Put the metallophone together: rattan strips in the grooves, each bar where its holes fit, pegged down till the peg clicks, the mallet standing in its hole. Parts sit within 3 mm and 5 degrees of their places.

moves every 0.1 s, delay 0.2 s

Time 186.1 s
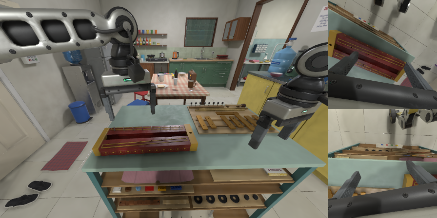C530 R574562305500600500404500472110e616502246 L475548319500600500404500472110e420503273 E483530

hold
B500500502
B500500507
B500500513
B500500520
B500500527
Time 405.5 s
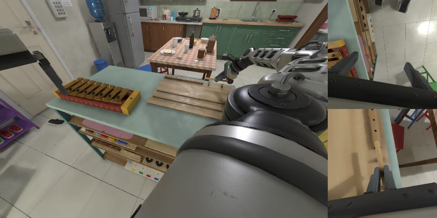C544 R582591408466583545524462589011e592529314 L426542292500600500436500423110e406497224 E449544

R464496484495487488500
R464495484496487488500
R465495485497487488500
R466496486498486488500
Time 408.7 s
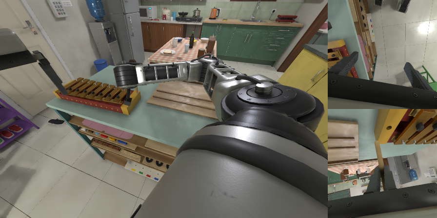C544 R462570367486554583401498485011e539546344 L426541292500600500436500423110e406497224 E449544

R490512497504495500500e496503499
R496509499
hold
hold
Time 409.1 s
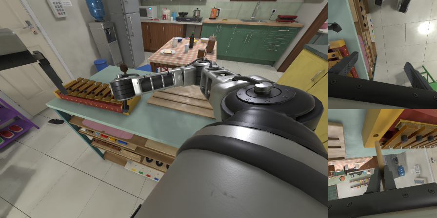C544 R455574364477547586403500474011e535548343 L426542292500600500436500423110e406497224 E449544

hold
R500501500
R500504500
R500506500
R500506500
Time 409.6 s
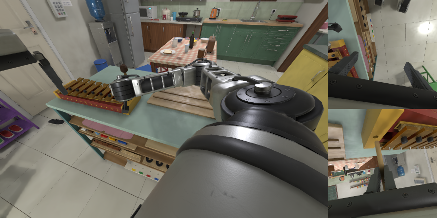C544 R455574365477547585403500474011e535548343 L426542292500600500436500423110e406497224 E449544

R500505500
R500505501
R500506501
R501506500
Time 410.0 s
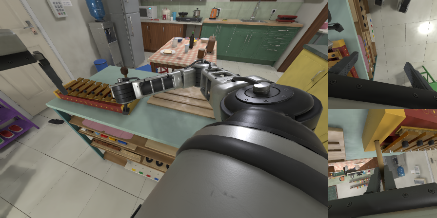C544 R455577365477547585403500474011e535549343 L426542292500600500436500423110e406497224 E449544

R501508500499500499500
R499496501500500500500
hold
R500497500
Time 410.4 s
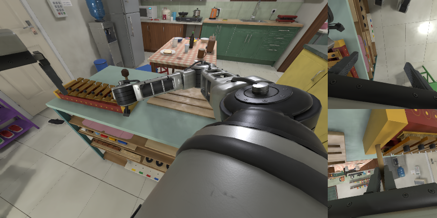C544 R455579364477547585403500474011e535550343 L426542292500600500436500423110e406497224 E449544

hold
hold
hold
R500495500
R500492500499500499500
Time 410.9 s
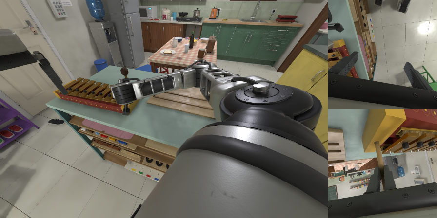C544 R455578365477547585403500474011e535550343 L426542292500600500436500423110e406497224 E449544

R500494500
R500498500500500500500
hold
hold
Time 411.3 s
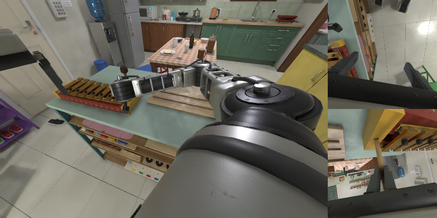C544 R455575365477548585403500474011e535549343 L426542292500600500436500423110e406497224 E449544

hold
R500502502
R499504503
R499505502
R500505501
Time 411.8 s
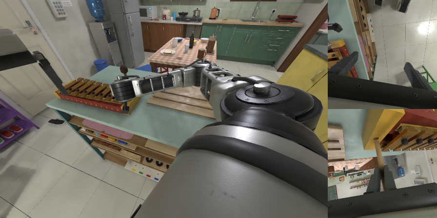C544 R455576365477547585403500474011e535549343 L426542292500600500436500423110e406497224 E449544

R500505500
R500507500
R500500501
hold
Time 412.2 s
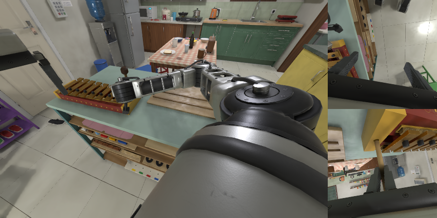C544 R454577366477547585403500474011e535550343 L426542292500600500436500423110e406497224 E449544

hold
hold
hold
hold
